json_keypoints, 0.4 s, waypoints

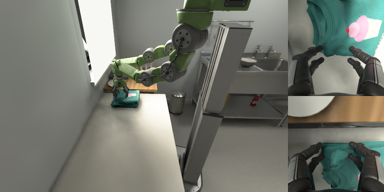R 614 -188 60, -7 -2 -100, -96 -27 8, 67, tips 18 -42 147, 18 41 146, -18 42 147, -18 -41 146. L 538 -43 107, 1 0 -100, -96 -27 -1, 67, tips 19 41 147, 18 -41 147, -18 -41 147, -18 42 147. Base. Camera 97 839 711, 23 -82 -53, -96 -27 1
{"right": {"points": [623.2, -186.2, 179.3, 656.1, -176.5, 56.3, 572.6, -199.7, 62.9], "thumb": [18.2, -41.7, 146.5], "index": [18.4, 41.3, 146.4], "middle": [-18.4, 42.0, 146.6], "ring": [-18.4, -41.0, 146.4]}, "left": {"points": [537.2, -43.7, 227.2, 496.0, -55.2, 106.9, 579.7, -31.8, 107.5], "thumb": [18.7, 41.3, 146.7], "index": [18.4, -41.5, 146.8], "middle": [-18.4, -41.2, 146.7], "ring": [-18.4, 41.6, 146.9]}, "base": [0.0, 0.0, 0.000]}

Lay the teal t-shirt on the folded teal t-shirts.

{"right": {"points": [623.1, -185.6, 177.4, 656.7, -176.1, 54.6, 573.1, -199.2, 60.7], "thumb": [18.2, -41.9, 146.5], "middle": [-18.4, 36.8, 146.6], "ring": [-18.4, -41.3, 146.4]}, "left": {"points": [531.8, -45.3, 208.6, 502.5, -53.5, 88.5, 561.9, -36.9, 88.7], "thumb": [18.7, 26.7, 145.1], "index": [18.4, -22.0, 144.3], "middle": [-18.4, -21.8, 144.2], "ring": [-18.4, 22.1, 144.4]}, "base": [-0.2, 0.2, 0.000]}
